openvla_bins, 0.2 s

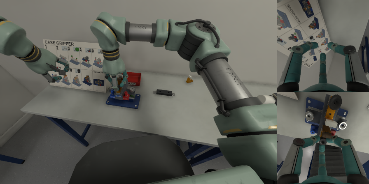R -101 -30 486, -1 69 72, 91 31 -29, 19, tips 0 -17 146, 13 11 145, -17 6 146. L -368 -93 468, -16 19 97, 1 98 -19, 32, tips 0 24 147, 21 -12 147, -21 -12 147. Base. Camera 494, 0 -69 -72

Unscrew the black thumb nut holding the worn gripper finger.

129 128 128 128 121 120 8 128 128 128 128 127 128 129 128 128 128 128 128 128 128 128 57 128 128 128 128 128 128 128 128 128 128 128 128
